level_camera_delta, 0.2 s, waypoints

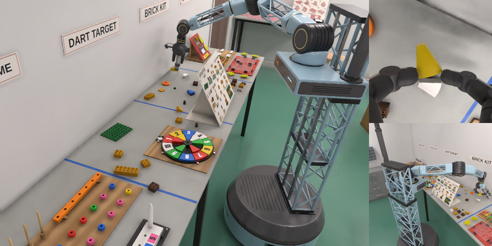R -5 761 1928, -11 99 4, 3 -4 100, 31, tips 0 -29 158, 30 112 168, 0 25 160, -30 106 171. Base. Camera 826, 3 53 85, 100 -6 0

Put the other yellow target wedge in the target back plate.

R494486445499497499485t500502499i500499500m500495498r500500500
